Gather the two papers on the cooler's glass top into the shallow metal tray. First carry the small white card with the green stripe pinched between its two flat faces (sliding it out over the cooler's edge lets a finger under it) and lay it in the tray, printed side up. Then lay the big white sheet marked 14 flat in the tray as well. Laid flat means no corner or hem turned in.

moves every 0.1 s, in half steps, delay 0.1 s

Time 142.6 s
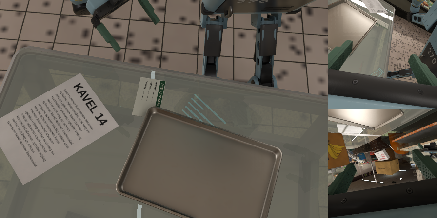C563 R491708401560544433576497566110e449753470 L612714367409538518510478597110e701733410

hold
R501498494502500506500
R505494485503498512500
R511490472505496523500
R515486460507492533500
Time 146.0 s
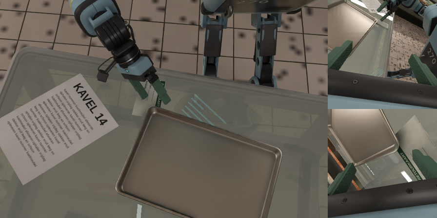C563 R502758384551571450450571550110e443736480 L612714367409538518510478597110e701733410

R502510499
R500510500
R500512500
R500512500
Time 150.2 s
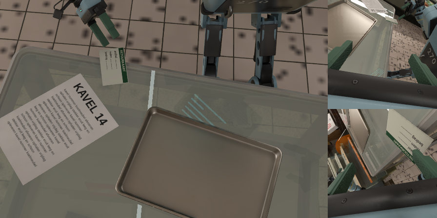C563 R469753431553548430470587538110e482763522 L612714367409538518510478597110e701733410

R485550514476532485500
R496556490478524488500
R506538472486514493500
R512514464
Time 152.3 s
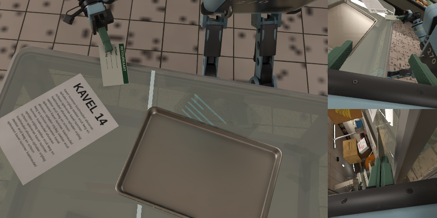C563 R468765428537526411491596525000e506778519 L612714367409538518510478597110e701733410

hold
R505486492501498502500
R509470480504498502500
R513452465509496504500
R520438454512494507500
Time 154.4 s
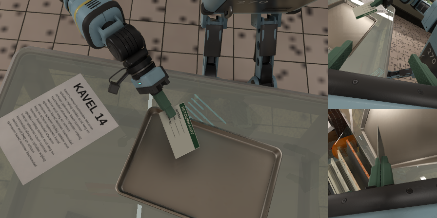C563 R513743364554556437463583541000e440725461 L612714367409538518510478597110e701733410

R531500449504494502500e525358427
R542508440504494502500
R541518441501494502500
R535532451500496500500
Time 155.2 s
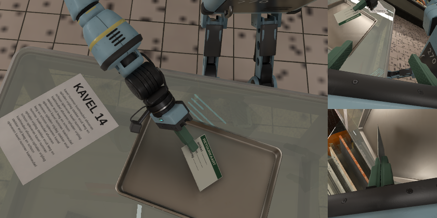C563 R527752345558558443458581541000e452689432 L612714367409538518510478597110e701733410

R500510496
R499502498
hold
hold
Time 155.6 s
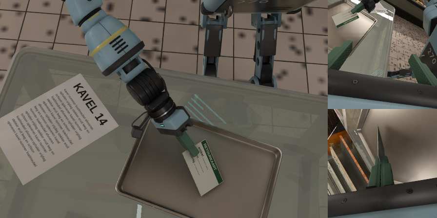C563 R528755343558558443459582540000e453689429 L612714367409538518510478597110e701733410

R500500500500500500522
hold
hold
hold
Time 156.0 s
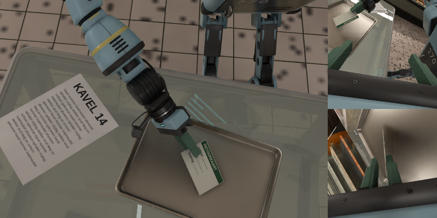C563 R528755343558558443459582540022e453689429 L612714367409538518510478597110e701733410

R500500500500500500505
R497508499504500502500
R496520500509500506503
R495532503512500511500
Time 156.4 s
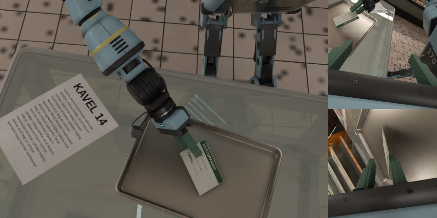C563 R528755343558558443458581541027e453689429 L612714367409538518510478597110e701733410

R493538507514500515500
R488536510513500513500
R484530515509500511500
R476518522507500507500
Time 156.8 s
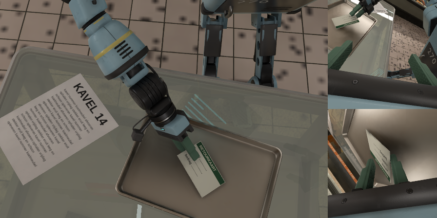C563 R525764345552570450451572549030e456687426 L612714367409538518510478597110e701733410

R472502527502500503506
R474476526500502500500
R481442519499502498510
R490430514
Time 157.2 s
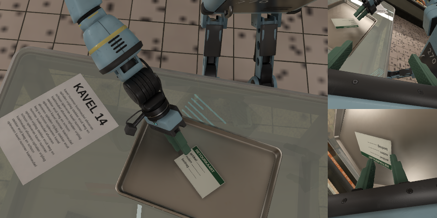C563 R520763350550571451449570550030e452688432 L612714367409538518510478597110e701733410

R493434507499502498500
R496456505
R498482501
hold
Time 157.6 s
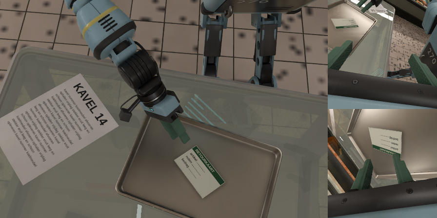C563 R518750352550571450451571551040e448688440 L612714367409538518510478597110e701733410

hold
hold
hold
R482500505500500500505
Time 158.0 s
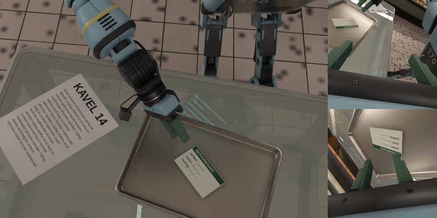C563 R518749352550571450451571551040e448688440 L612714367409538518510478597110e701733410

R459498510500500500517
R430496516
R409494520498498501512
R398494522
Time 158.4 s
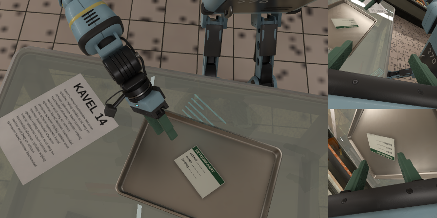C563 R507749355550571450451571551064e444695447 L612714367409538518510478597110e701733410

R395494525500498500512
R394496523
R394496523501500502513
R392496524501500502500
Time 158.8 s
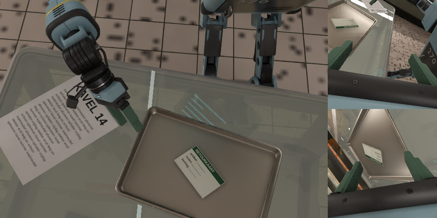C563 R484747360551570450450571550088e440722461 L612714367409538518510478597110e701733410

R392496524501500502511
R392498524
R394502523498500501505
R402514522
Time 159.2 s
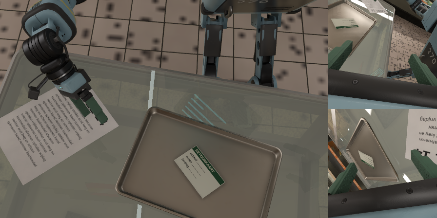C563 R458747366551570450450571549110e442735465 L612714367409538518510478597110e701733410

R415528519
R429538515
R444540512
R463530509
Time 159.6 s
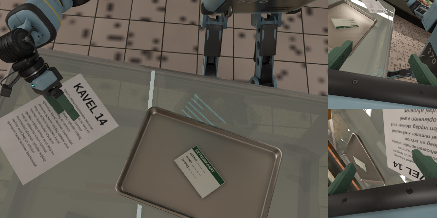C563 R443754370551570450450571549110e443737466 L612714367409538518510478597110e701733410

R480518506
hold
R497502499
hold
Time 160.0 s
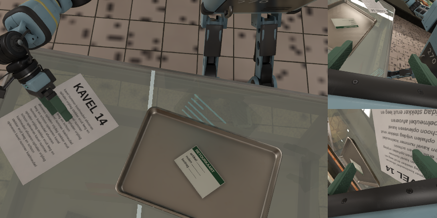C563 R440757371550570450450571549110e443738466 L612714367409538518510478597110e701733410

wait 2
R502504499
R501508497
R499512498
R500512500
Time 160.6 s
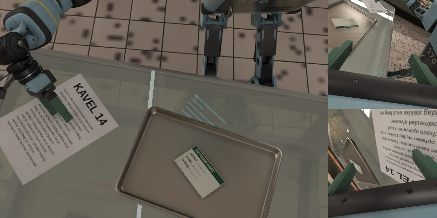C563 R440758371550570450450571549110e443738466 L612714367409538518510478597110e701733410

R500512500
R500512500
R500512500
R500512500
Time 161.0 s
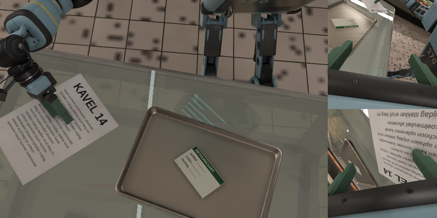C563 R440760371550570450450571549110e443739466 L612714367409538518510478597110e701733410

R500500500
hold
hold
hold
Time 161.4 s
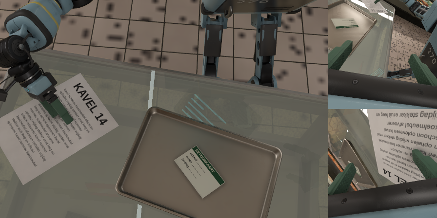C563 R439761371550571450450571550110e443739466 L612714367409538518510478597110e701733410

hold
hold
R500502500
R500504500
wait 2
R501504502500502500500
R503504508500504500500
R505504516500510500500
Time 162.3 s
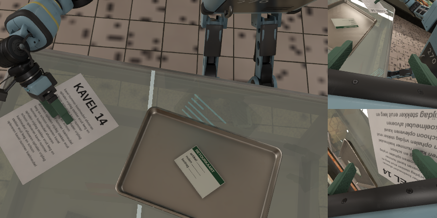C563 R440761371550571449450571550110e443740467 L612714367409538518510478597110e701733410

R509504525502516499500
R513506535502520499500
R515506545502526499500
R516506554502532499500
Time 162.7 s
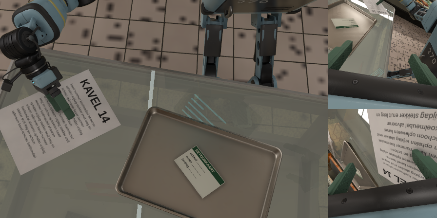C563 R441761376544571445455571555109e446746474 L612714367409538518510478597110e701733410

R518506557499534498500
R518506557499534498500
R517506560502534499500
R517506560502536499500
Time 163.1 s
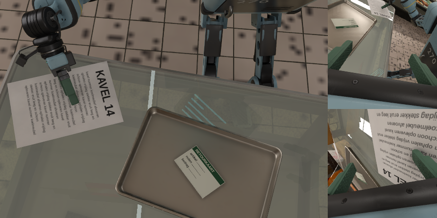C563 R445761388529570435470571564109e454757488 L612714367409538518510478597110e701733410

R517506560501536497500
R516506559501534497500
R514506555501530497500
R513506546502526499500
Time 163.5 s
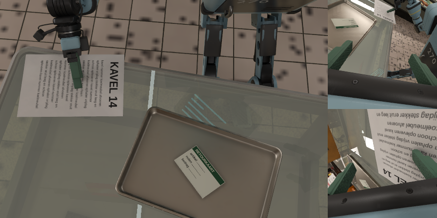C563 R448761400511570430488571569109e464763500 L612714367409538518510478597110e701733410

R511506536502520499500
R506506525502514499500
R504506517501510497500
R501506509
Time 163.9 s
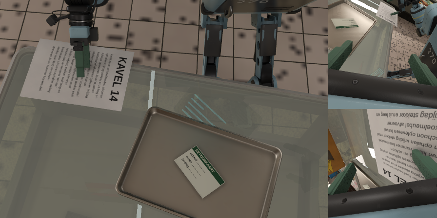C563 R450761408500571429499571571109e471766507 L612714367409538518510478597110e701733410

hold
R501506502
hold
hold
R499486503497500499500
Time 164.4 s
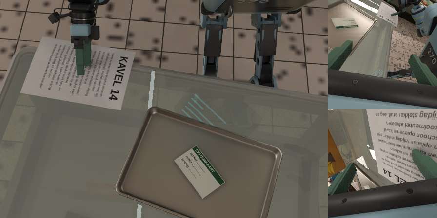C563 R451761410499570429501571570109e472766508 L612714367409538518510478597110e701733410

R499472513493500500500
R495470541486498500500
R491476572478494500500
R490482592473492498500
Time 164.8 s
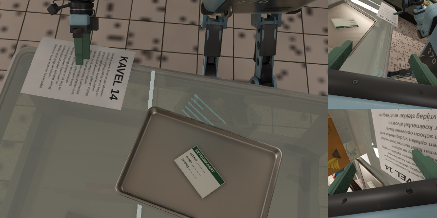C563 R450756416500565424500576565110e475768510 L612714367409538518510478597110e701733410

R489490597470494498500
R488498600468494499500e595536518
R489510595468492499500e585536503
R493542564468494499500
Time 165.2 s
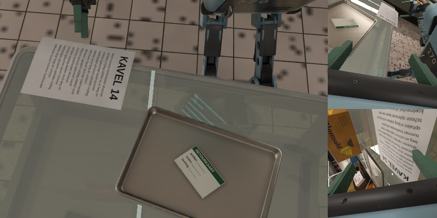C563 R448754438505546411498589546110e495775518 L612714367409538518510478597110e701733410

R497572528470496498500
R501564490479496497500
R504536462487498499500
R505514452
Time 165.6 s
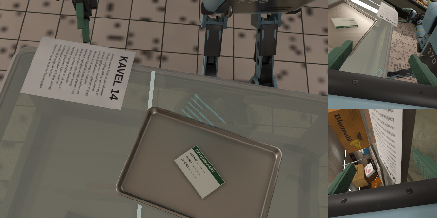C563 R448766441508528404498596528110e510784512 L612714367409538518510478597110e701733410

R504502455
R503500467500500500500
R501500480
hold
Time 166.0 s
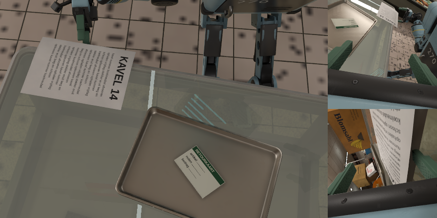C563 R448767433508526404498596526110e510786507 L612714367409538518510478597110e701733410

hold
hold
R500500500500500500460
R500500500500500500460
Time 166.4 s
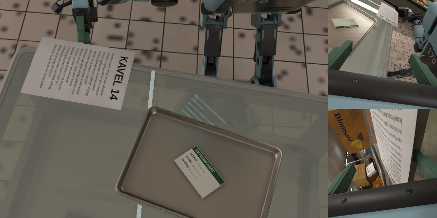C563 R448767432508526404498596526109e510787507 L612714367409538518510478597110e701733410

R500500500500500500460
R500500500500500500460
R500500500500500500460
R500500500500500500460
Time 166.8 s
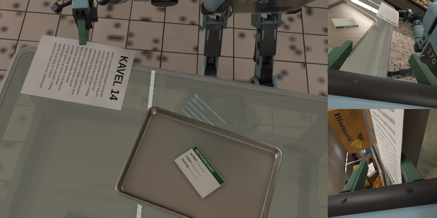C563 R448767432508526404498596526051e510787507 L612714367409538518510478597110e701733410

R500500500500500500460
R500500500500500500470
hold
hold
